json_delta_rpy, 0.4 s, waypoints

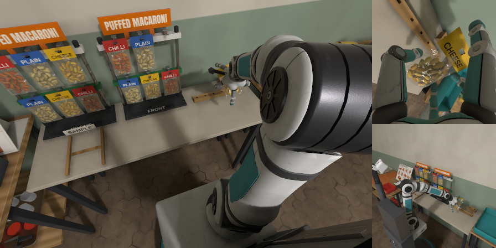R 542 -251 179, 57 -33 -75, -12 -94 32, 83, tips 0 -50 147, 98 -32 140, 29 40 147, -29 40 147, -97 -32 141. Base. Camera 11 161 680, 58 -20 -79, -33 -94 0

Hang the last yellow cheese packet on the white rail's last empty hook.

{"arm": {"position": {"x": 36.8, "y": 94.3, "z": 65.4}, "rotation": {"roll": 0.6, "pitch": -24.7, "yaw": 5.1}, "grip": 0.43, "thumb": {"thumb_x": 0.0, "thumb_y": 4.1, "thumb_z": -0.6}, "index": {"index_x": -0.3, "index_y": 0.0, "index_z": 0.2}, "middle": {"middle_x": -1.4, "middle_y": -2.9, "middle_z": -0.4}, "ring": {"ring_x": 1.8, "ring_y": -3.1, "ring_z": -1.0}, "little": {"little_x": -0.1, "little_y": -0.1, "little_z": -0.1}}, "base": {"forward": -0.1, "left": 0.1, "turn_left": 0.0}}
